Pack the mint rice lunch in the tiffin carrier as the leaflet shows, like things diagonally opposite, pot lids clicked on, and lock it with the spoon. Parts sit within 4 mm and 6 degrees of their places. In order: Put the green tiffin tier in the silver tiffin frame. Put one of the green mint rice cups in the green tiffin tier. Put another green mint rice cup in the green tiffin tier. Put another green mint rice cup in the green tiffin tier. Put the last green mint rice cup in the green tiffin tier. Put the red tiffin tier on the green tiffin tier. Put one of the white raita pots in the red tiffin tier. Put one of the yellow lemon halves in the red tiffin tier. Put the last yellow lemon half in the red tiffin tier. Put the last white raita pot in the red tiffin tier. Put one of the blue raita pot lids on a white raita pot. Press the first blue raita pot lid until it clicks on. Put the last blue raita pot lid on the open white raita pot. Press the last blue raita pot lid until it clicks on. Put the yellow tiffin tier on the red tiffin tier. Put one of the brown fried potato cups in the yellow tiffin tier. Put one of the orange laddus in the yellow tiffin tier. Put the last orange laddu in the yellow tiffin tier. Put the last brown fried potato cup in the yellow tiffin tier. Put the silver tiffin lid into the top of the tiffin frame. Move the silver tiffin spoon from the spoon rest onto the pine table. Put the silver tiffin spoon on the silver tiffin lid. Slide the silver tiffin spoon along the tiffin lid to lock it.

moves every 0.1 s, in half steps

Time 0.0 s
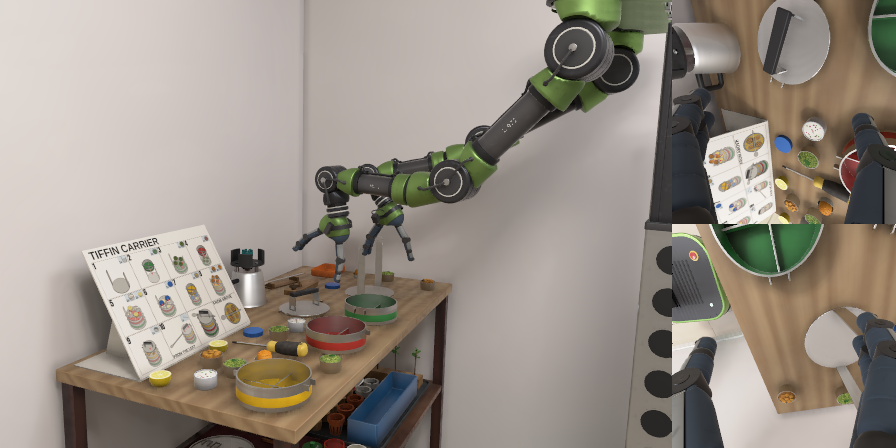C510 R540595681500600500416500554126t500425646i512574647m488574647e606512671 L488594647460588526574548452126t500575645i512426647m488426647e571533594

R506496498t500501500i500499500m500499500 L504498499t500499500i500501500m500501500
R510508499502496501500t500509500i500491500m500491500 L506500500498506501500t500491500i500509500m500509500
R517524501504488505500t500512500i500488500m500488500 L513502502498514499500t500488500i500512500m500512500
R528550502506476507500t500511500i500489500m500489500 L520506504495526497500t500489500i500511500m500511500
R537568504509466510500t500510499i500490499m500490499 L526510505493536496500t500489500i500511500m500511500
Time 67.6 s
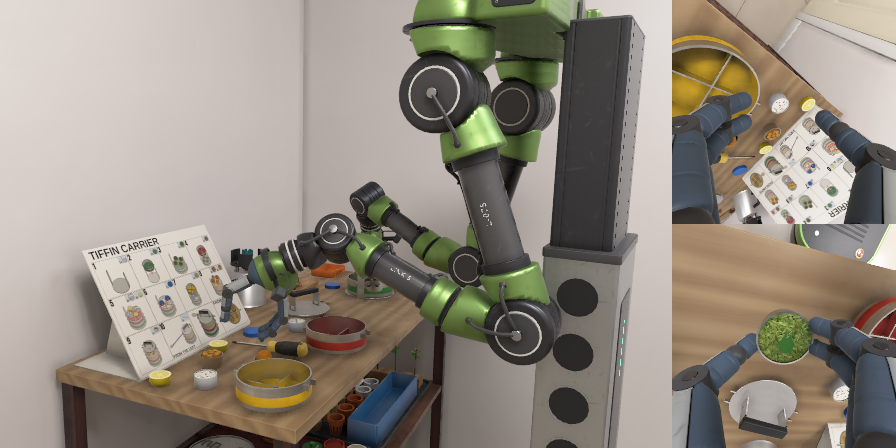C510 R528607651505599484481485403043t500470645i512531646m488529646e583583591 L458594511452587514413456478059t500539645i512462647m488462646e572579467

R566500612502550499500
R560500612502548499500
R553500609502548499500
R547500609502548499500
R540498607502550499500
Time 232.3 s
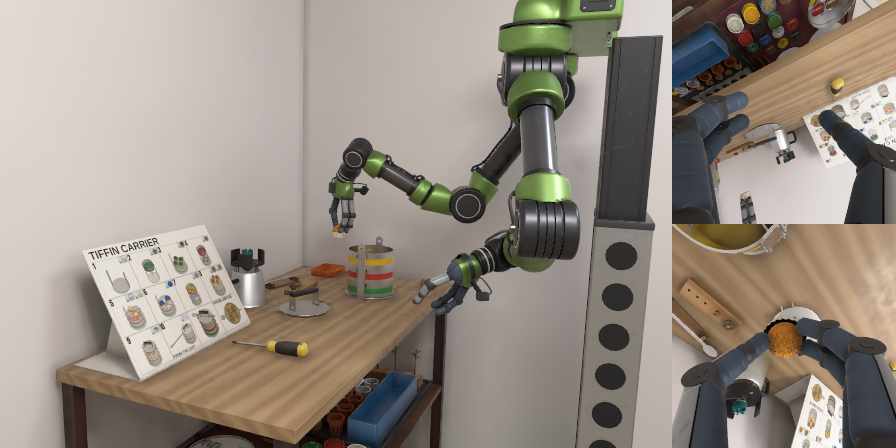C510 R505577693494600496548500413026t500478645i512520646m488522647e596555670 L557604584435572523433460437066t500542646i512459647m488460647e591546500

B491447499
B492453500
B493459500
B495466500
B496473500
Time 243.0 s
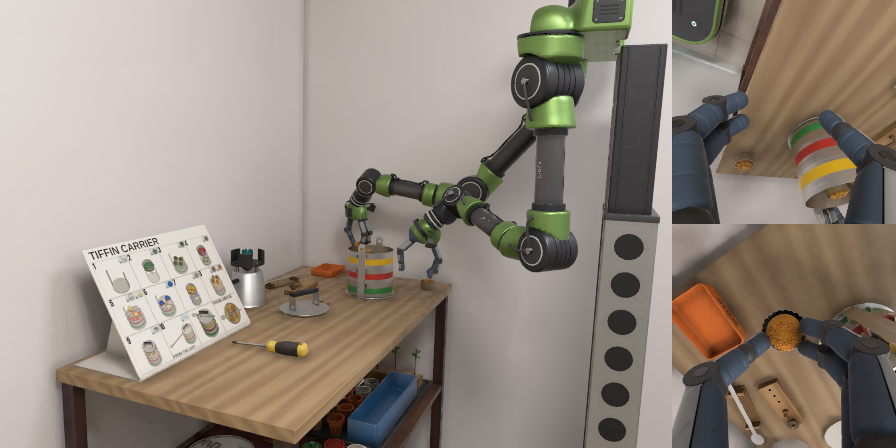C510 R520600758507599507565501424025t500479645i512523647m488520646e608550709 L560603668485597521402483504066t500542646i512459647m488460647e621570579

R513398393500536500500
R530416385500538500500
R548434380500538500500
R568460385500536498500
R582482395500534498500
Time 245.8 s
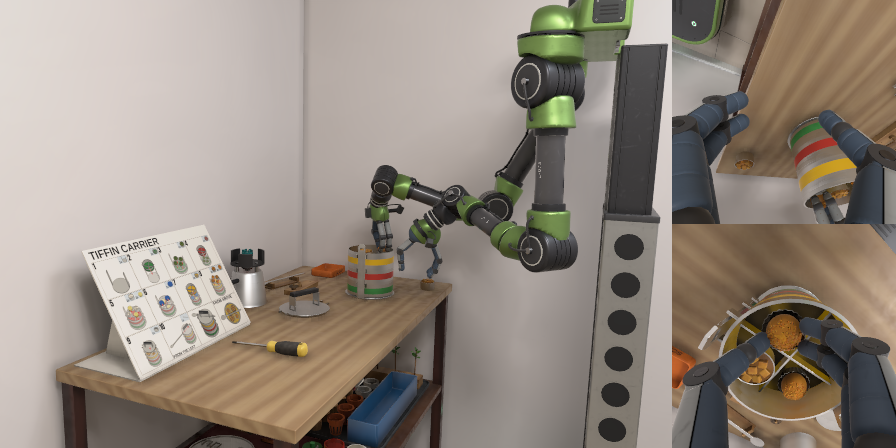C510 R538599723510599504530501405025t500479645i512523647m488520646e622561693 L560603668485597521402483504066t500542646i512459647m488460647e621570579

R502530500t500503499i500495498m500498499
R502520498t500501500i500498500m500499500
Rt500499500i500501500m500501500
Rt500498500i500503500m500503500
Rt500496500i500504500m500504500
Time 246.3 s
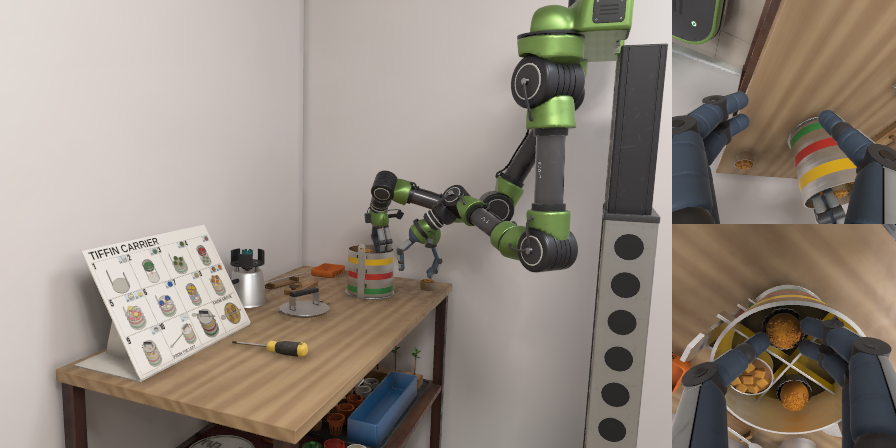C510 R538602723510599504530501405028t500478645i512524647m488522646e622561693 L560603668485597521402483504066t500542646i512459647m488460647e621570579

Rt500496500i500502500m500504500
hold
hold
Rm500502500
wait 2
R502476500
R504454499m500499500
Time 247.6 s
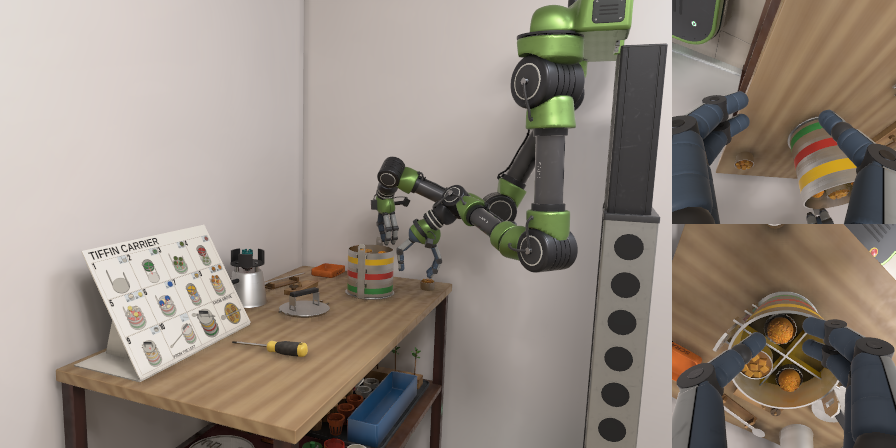C510 R544591722508600503529500404034t500474645i512526647m488525646e625562693 L559604668485597521401483504066t500542646i512459647m488460647e621570579

R621494487493502511500
R635506485492502513500
R639514484494504513500
R639520484494504513500
R637526482494504513500
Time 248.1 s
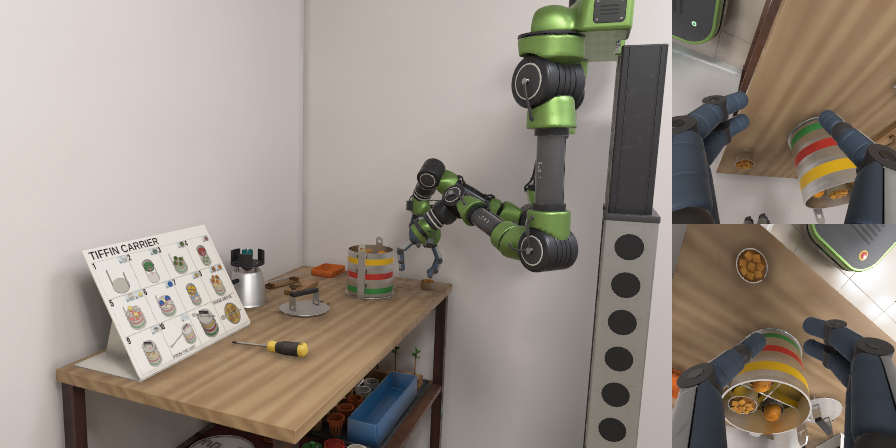C510 R571593719498600498527499404034t500474645i512526647m488525646e652570690 L560603668485597521402483504066t500542646i512459647m488460647e621570579

R635530483496502513500
R635532481496502513500 L502500502
R635534481496502513500 L507506521496504499500
R635538481495504511500 L512512545492512499500
R632540479497504510500 L519522576485522496500
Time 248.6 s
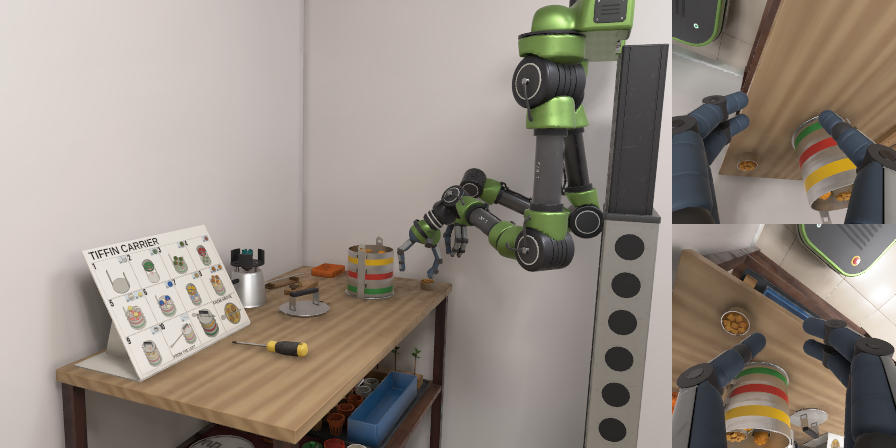C510 R598600714489599495525498403034t500474645i512526647m488525646e686568683 L561605672486597519402484508066t500542646i512459647m488460647e620571582

R630542479497504510500 L522528598481528497500
R632542477499504510500 L527530615479534495500
R630542475499504510500 L529530621479536495500
R628540474499504508500 L534530624479538495500
R619538473499504508500 L536528624479538497500
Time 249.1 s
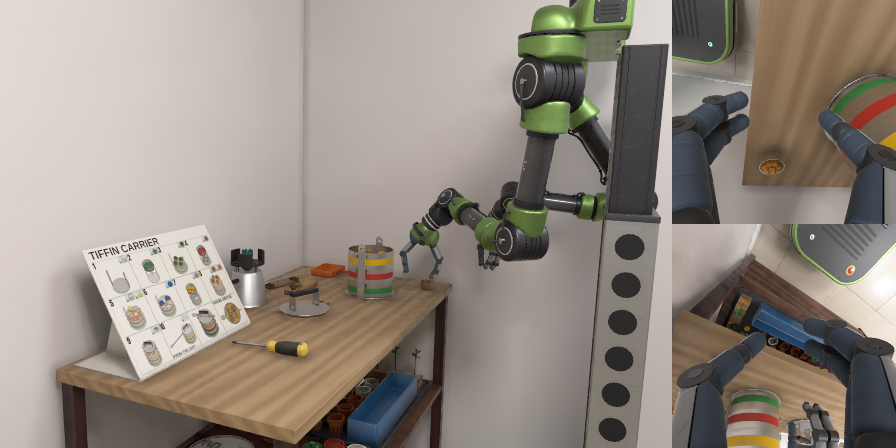C510 R624609710482598495523499403034t500474645i512526647m488525646e718551673 L567611696492599506406490533066t500542646i512459647m488460647e613569602

R600532476 L536526624479538497500
R576524479501504504500 L536524624479540497500
R545514488500502502500 L538520622480540499500
L540518622482540499500
R508502497 L541514615484540498500
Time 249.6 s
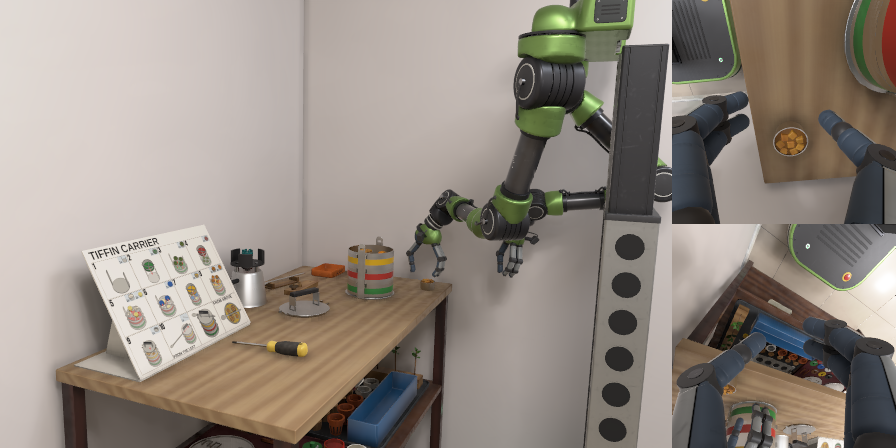C510 R636612707480598495521500402034t500474645i512526647m488525646e731538666 L575616721492599493419498559066t500542646i512459647m488460647e610561627

L539510606486538498500
L534506584488532500500
L527502563492524501500
L517500536496514501500
hold
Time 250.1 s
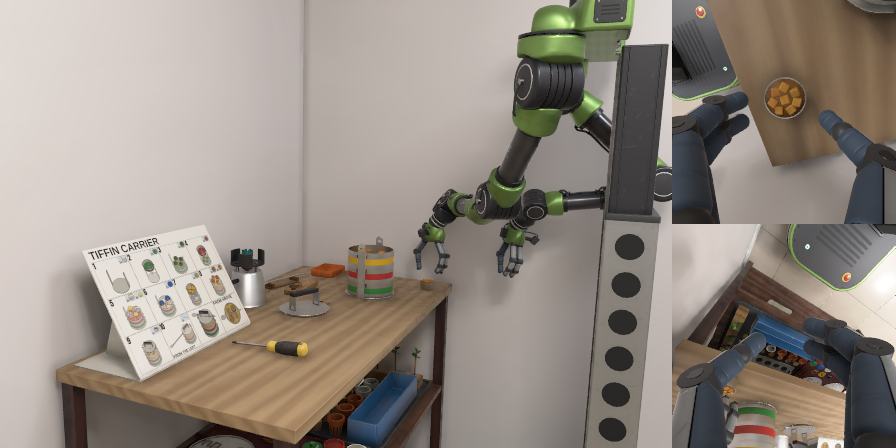C510 R636613707480598495521500402034t500474645i512526647m488525646e731538666 L581617736490599486432503573066t500542646i512459647m488460647e610550645

hold
hold
hold
hold
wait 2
R497500496 L500498498
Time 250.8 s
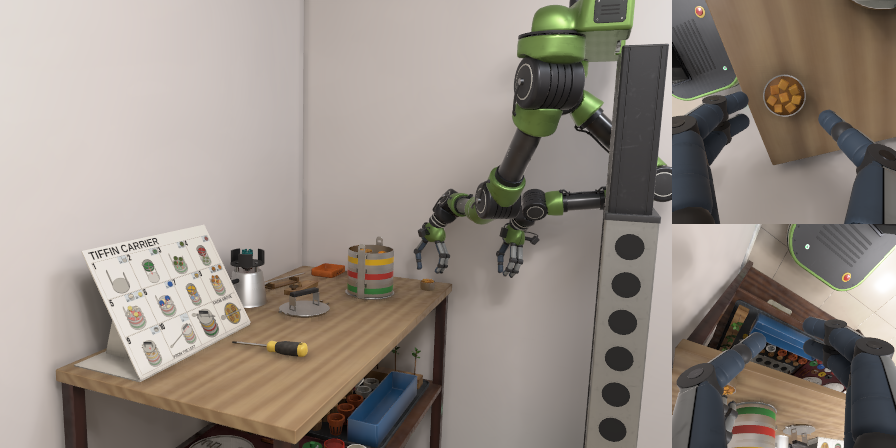C510 R636613707480598495521500402034t500474645i512526647m488525646e731538666 L581618736491599487432503573066t500542646i512459647m488460647e610550645

hold
hold
hold
L497516496
L497532494
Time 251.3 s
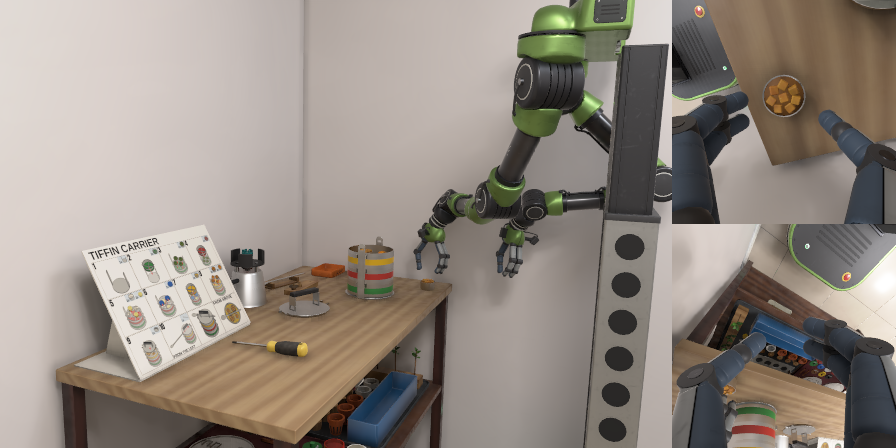C510 R636613707480598495521500402034t500474645i512526647m488525646e731538667 L581619736491599487432503573066t500542646i512459647m488460647e610550646

L497544494
L499546496
L500542498
L500538498
L502526498
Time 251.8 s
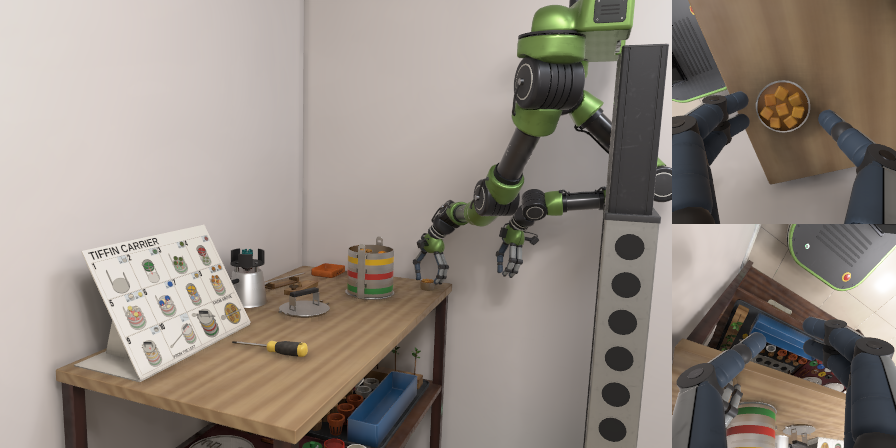C510 R636613707480598495521500402034t500474645i512526647m488525646e731538667 L580628736491599487432504573066t500542646i512459647m488460647e609548648

hold
hold
Lt500496500i500504500m500504500
Lt500488500i500512500m500512500
Lt500488500i500512500m500512500
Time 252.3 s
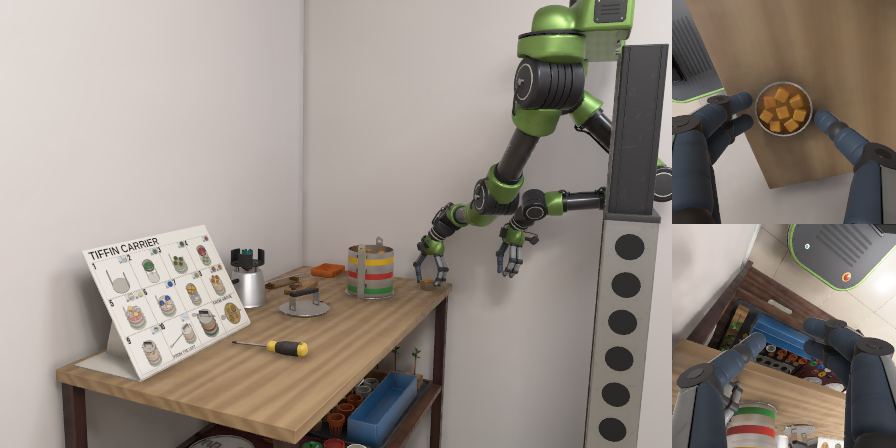C510 R636613707480598495521500402034t500474645i512526647m488525646e731538667 L581629736491599487432503573052t500535646i512466647m488466647e609548648

Lt500488500i500512500m500512500
Lt500498500i500501500m500501500
Lt500497499i500503499m500501499
Lt500493498i500506498m500502499
Lt500492498i500508499m500504499
Lt500491498i500510498m500506499
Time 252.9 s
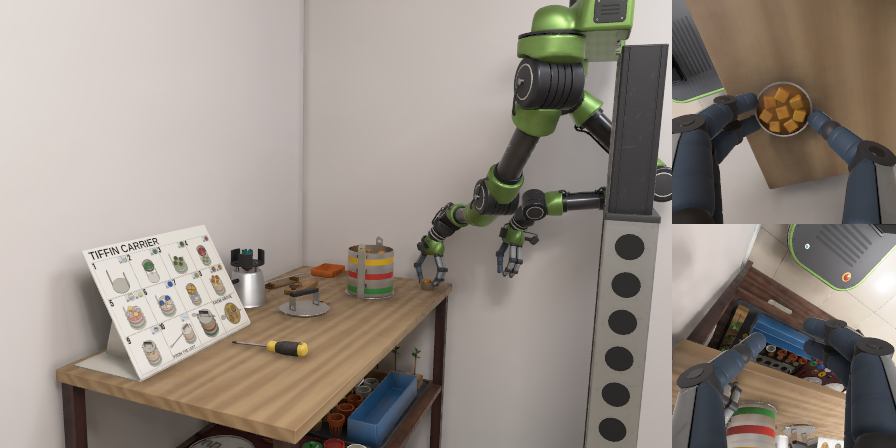C510 R636613707480598495521500402034t500474645i512526647m488525646e731538667 L581629735491599487432503573043t500530645i512468647m488472646e609548648

hold
hold
L500478498
L497456496500496500500
L491430491500486500500
L481416482500474498500
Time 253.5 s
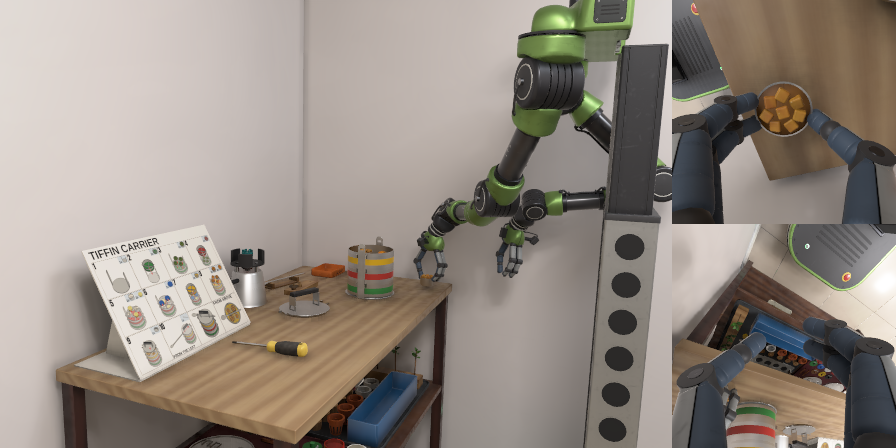C510 R636613707480598495521500402034t500474645i512526647m488525646e731538667 L580624735491599487430503572042t500530645i512469647m488473646e609549646

L473408478500462498500
L466406473500456500500
L461410469500452500500
L457414468500452500500
L453418466498452500500
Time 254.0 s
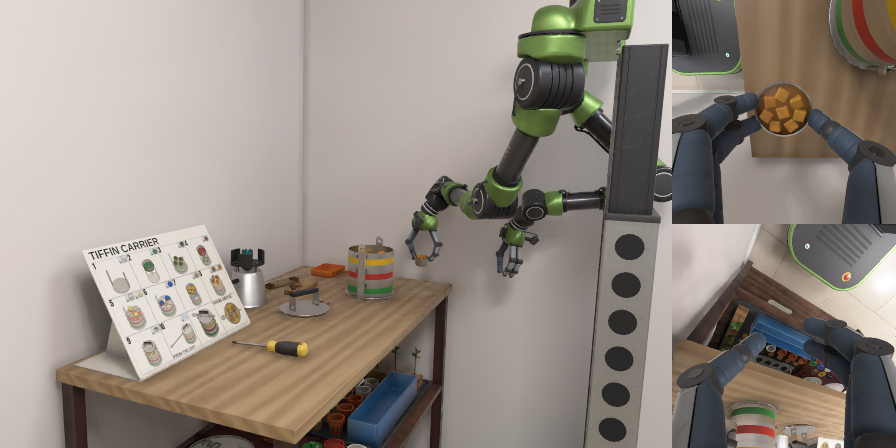C510 R636613707480598495521500402034t500474645i512526647m488525646e731538667 L573605730496599485413504548042t500530645i512469647m488473646e607550645

L451422465498452500500
L444428464498452500500
L442434462500452500500
L436440463500452500500
L434446461498452500500
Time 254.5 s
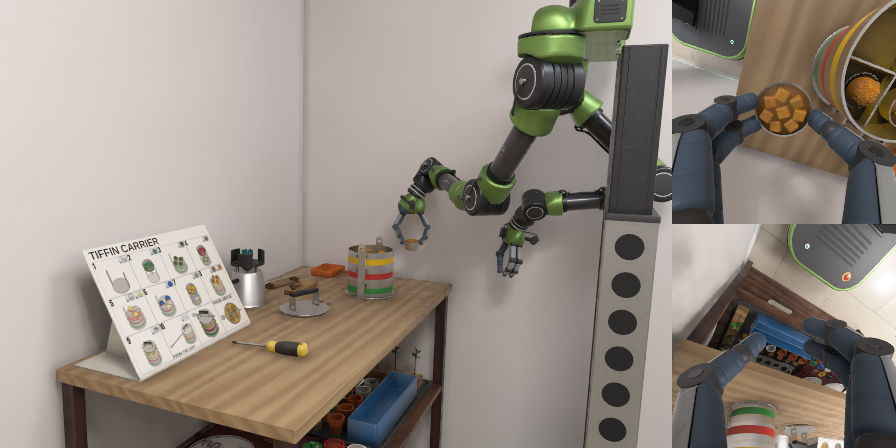C510 R636613707480598495521500402034t500474645i512526647m488525646e731538667 L562591723501599485401504516042t500530645i512469647m488473646e601548647

L428452462498452500500
L426460460498452500500
L420470461500452500500
L416478462500454500500
L414488462500454500500
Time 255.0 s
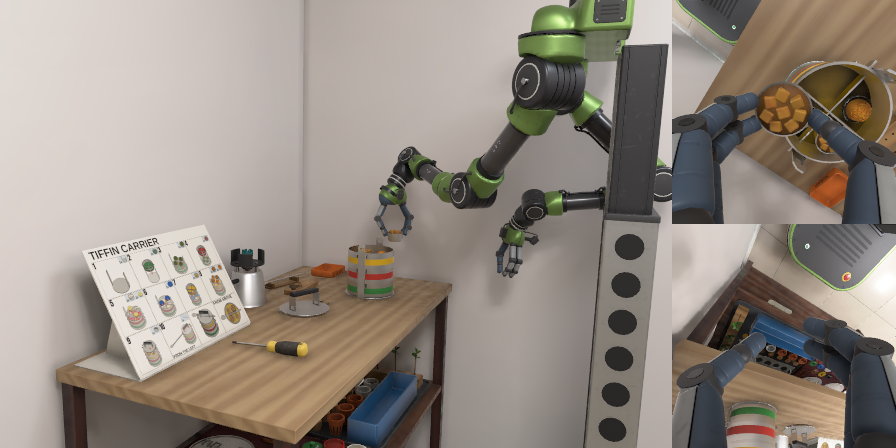C510 R636613707480598495521500402034t500474645i512526647m488525646e731538667 L546584716507599486402504482042t500530645i512469647m488473646e592543649

L416494464498456500500
L429500470498464500500
L446502477500472502500
L467502484500484502500
hold
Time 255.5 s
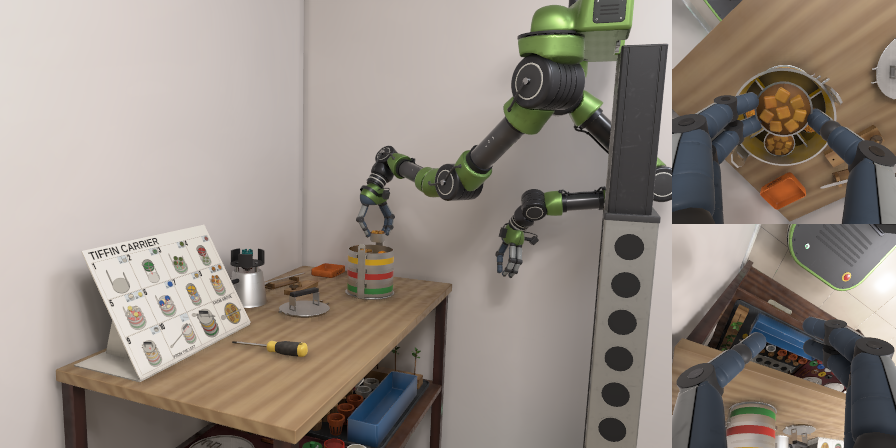C510 R636613707480598495521500402034t500474645i512526647m488525646e731538667 L532584711510599487409504459042t500530645i512469647m488473646e584538650

hold
hold
hold
L504514497
L506528497
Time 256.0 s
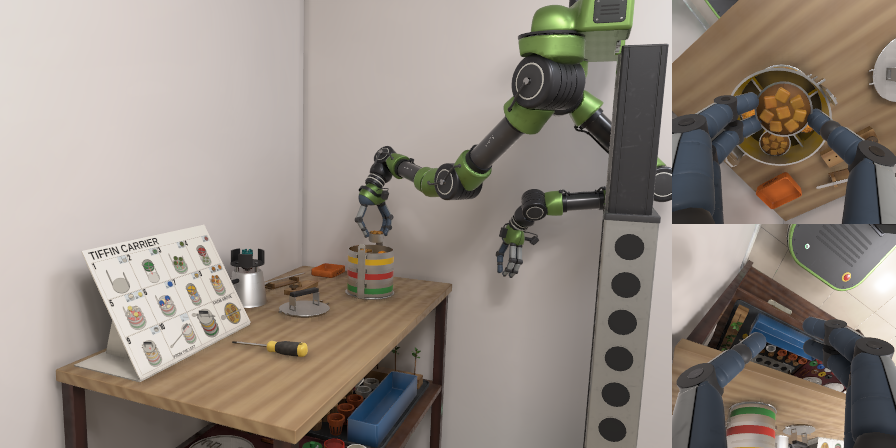C510 R636613707480598495521500402034t500474645i512526647m488525646e731538667 L532584711510599487409503458042t500530645i512469647m488473646e584538650

L506542497500498500500
L504546497
L502548498
L502548498
L502546498
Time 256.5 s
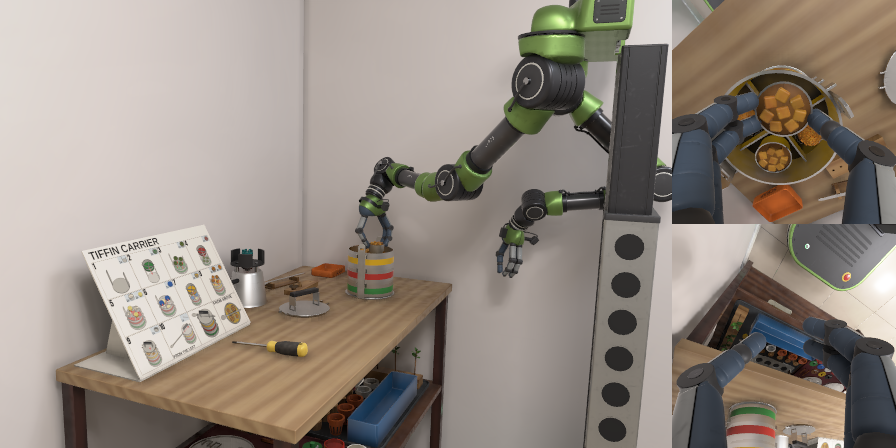C510 R636613707480598495521500402034t500474645i512526647m488525646e731538667 L532594711510599487410503457042t500530645i512469647m488473646e584538650

L502542498
L502536498
L501530496t500494499i500507499m500503499
L501520496t500498500i500503500m500501500
Lt500501500i500499500m500499500
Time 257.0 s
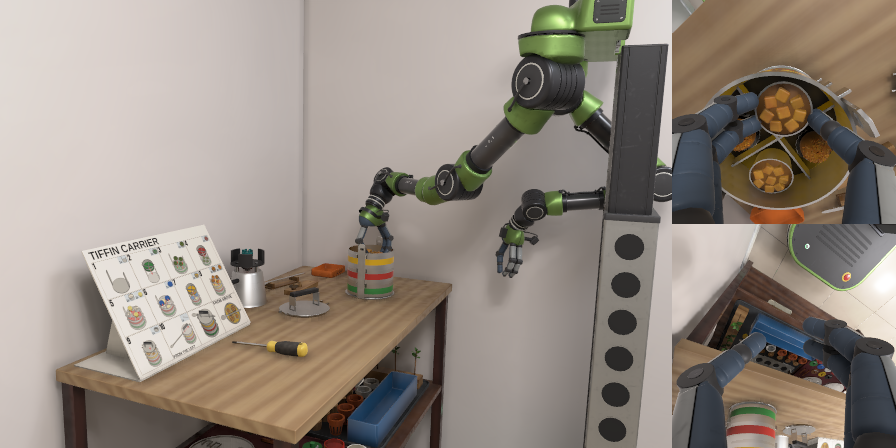C510 R636613707480598495521500402034t500474645i512526647m488525646e731538667 L532601711510599487410503457043t500530645i512468647m488473646e584538650

Lt500502500i500498500m500498500
Lt500503500i500497500m500496500
Lm500497500
Li500499500m500496500
Lt500501500i500501500
Lt500501500i500501500
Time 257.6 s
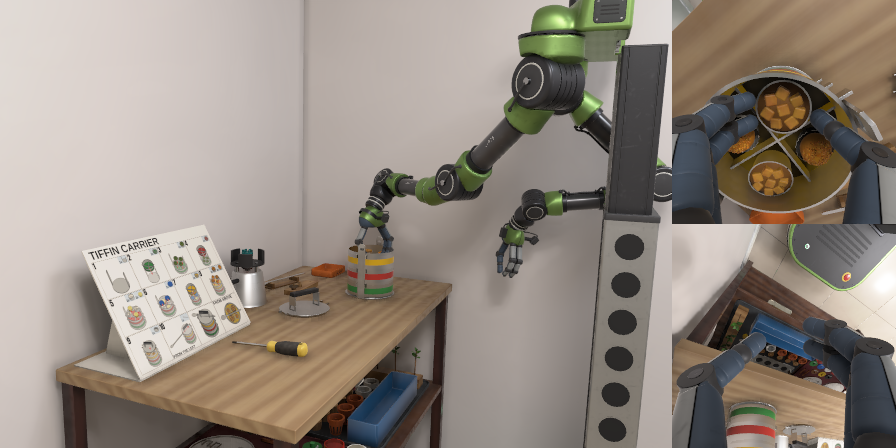C510 R636613707480598495521500402034t500474645i512526647m488525646e731538667 L532602711510599487410503457050t500534645i512466647m488467646e584538650

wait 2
L502476498
L502452498
L503428495502500502500
L507420493503502504500
L518428481505504509500
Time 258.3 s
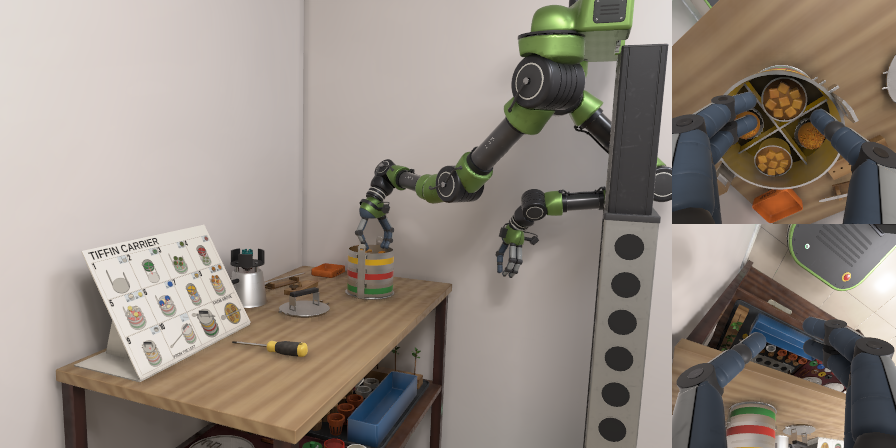C510 R636613707480598495521500402034t500474645i512526647m488525646e731538667 L533593711509599488410503457050t500534645i512466647m488467646e585540649

L527440466506506515500
L536460444509508521500
L540472424512508525500
L539482406514508528500
L539488389516508528500
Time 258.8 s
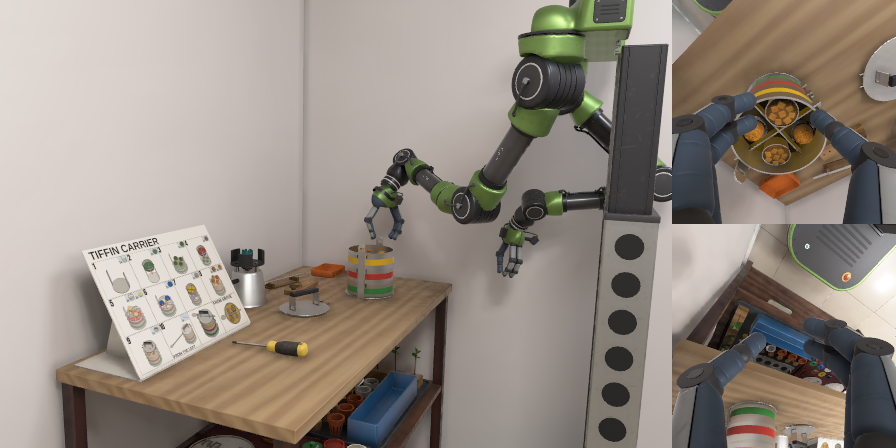C510 R636613707480598495521499402034t500474645i512526647m488525646e731538667 L539584700494600495408493462050t500534645i512466647m488467646e594554635

L537490378518510530500
L534490368518510530500
L533488360520510527500
L530484358520510527500
L528480359522510525500
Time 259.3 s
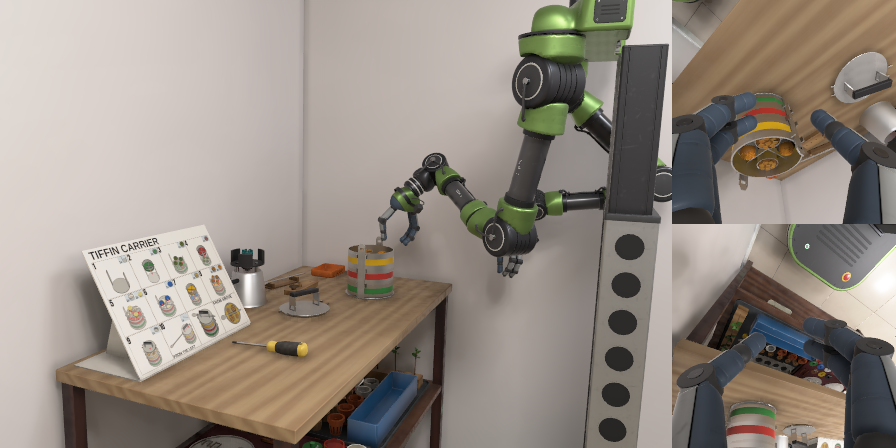C510 R636613706480598495521500402034t500474645i512526647m488525646e731538667 L545582674475596510408480466050t500534645i512466647m488467646e609569605

L527476361521510523500
L527472365521510521500
L524468373519510518500
L521468396516508516500
L517472423514506510500
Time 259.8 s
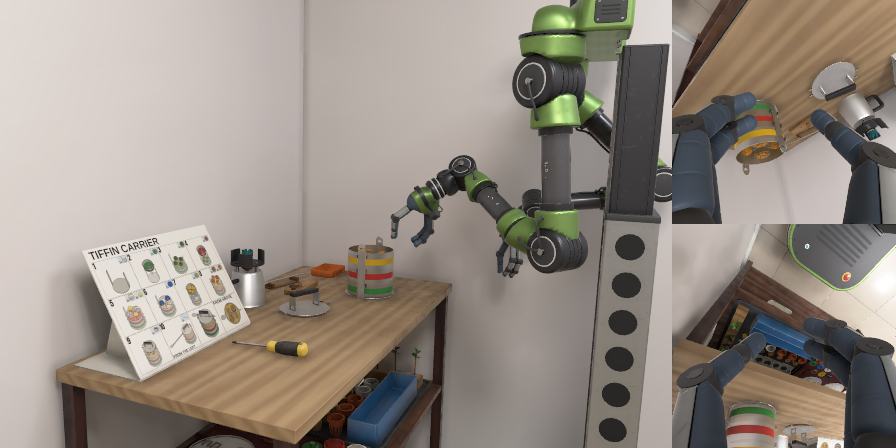C510 R636613706480598495521500402034t500474645i512526647m488525646e731538667 L549576648463589526409471469050t500534645i512466647m488467646e627569573

L510482456509504507500
L505492479
hold
hold
hold
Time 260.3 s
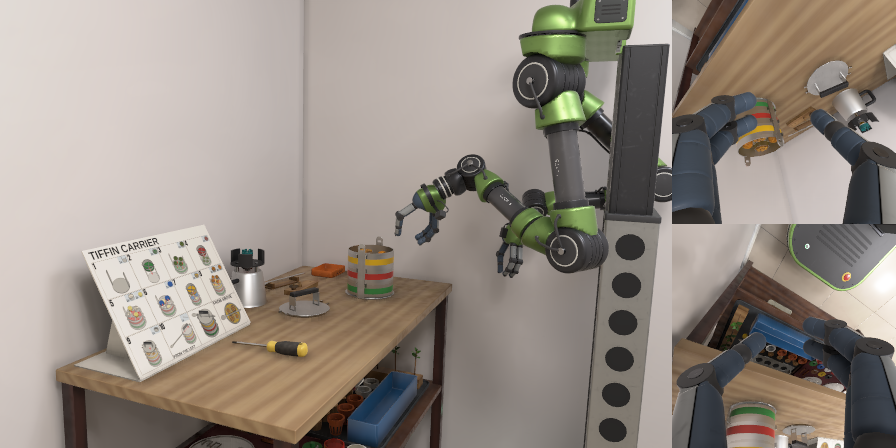C510 R636613706480598495521500402034t500474645i512526647m488525646e731538667 L550574642461587531410470470050t500534645i512466647m488467646e632567566

hold
hold
hold
L498502500
hold
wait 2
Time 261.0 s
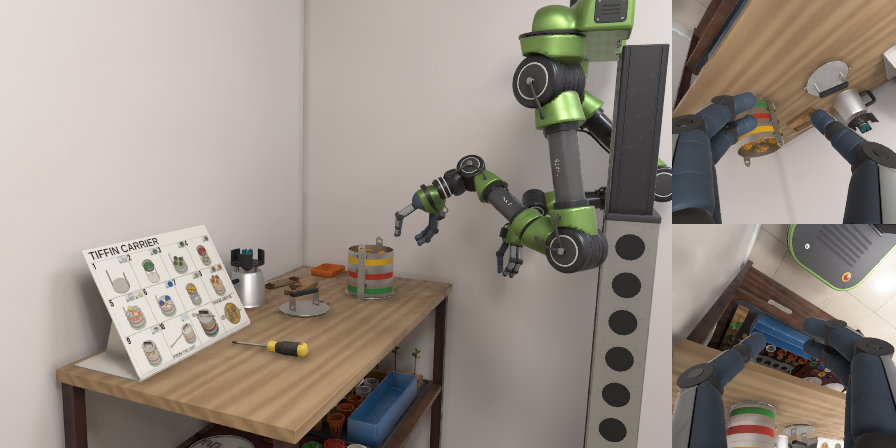C510 R636613706480598495521500402034t500474645i512526647m488525646e731538667 L550574642461587531410470470050t500534645i512466647m488467646e632567566

hold
R500504500 L500502500
R500512500e501512504 L500512500e498512500
R500526500e501526504 L500526500e498526500
R500540500e503542504 L500542500e498542500
R500554500e500552502 L500554500e500550498
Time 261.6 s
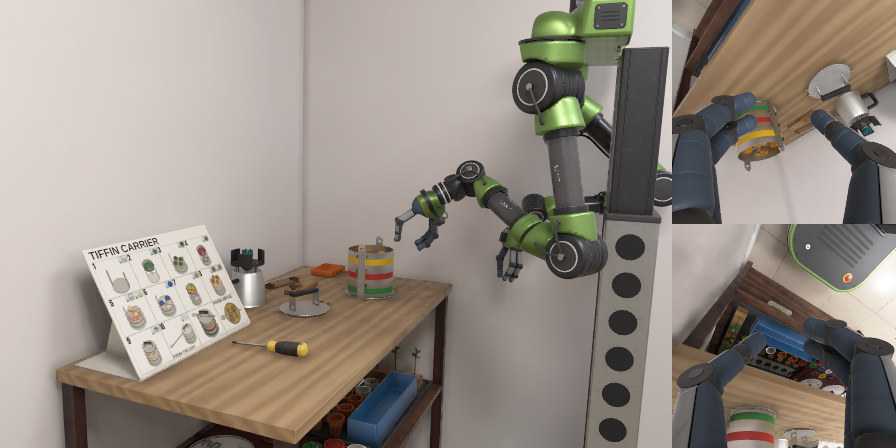C510 R636617706480598495521500402034t500474645i512526647m488525646e731542667 L550579642461587531410470470050t500534645i512466647m488467646e632570566

R500566500e498558500 L500566500e503554495
R500566500e498558500 L500566500e501556496
R500560500e500558500 L500562500e500556498
R500558500e500556500 L500558500e500556500
R500554500e500556500 L500554500e498556500
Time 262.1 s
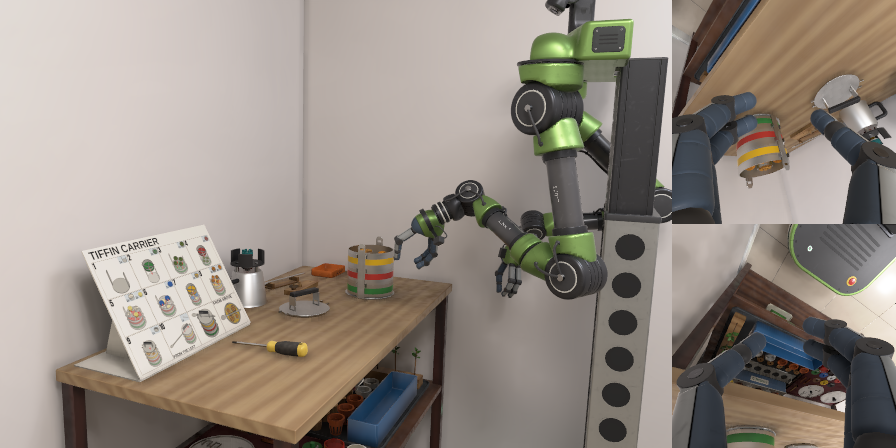C510 R636630706480598495521500402034t500474645i512526647m488525646e731553667 L550591642461587531410470470050t500534645i512466647m488467646e633582566

R500554500e500556500 L500554500e498556500
R500556500e500556502 L500556500e500556500
R500556500e500556502 L500556500e500556500
R500554500e500556502 L500554500e500556500
R500556500e500556500 L500556500e500556500
